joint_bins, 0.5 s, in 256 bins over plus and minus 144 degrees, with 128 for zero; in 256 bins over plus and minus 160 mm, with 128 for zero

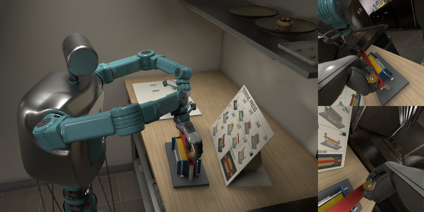R joints 120 11 -112 84 82 -96 123, 563 -110 157, 0 0 -100, 58 -82 0, 23, tips 14 27 124, 24 65 125, 6 65 125. L joints 104 45 -91 95 114 -62 -33, 507 135 154, 0 1 -100, -19 98 1, 23, tips 16 -29 124, 24 -67 125, 5 -67 125. Torso joints 288. Base. Camera 545 -1025 893, -11 86 -50, 99 12 0

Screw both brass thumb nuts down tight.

127 124 127 120 133 123 135 22 129 131 126 128 127 128 128 127 127 127 125 130 121 134 121 113 18 128 128 128 128 128 128 128 128 128 128 128 128 128
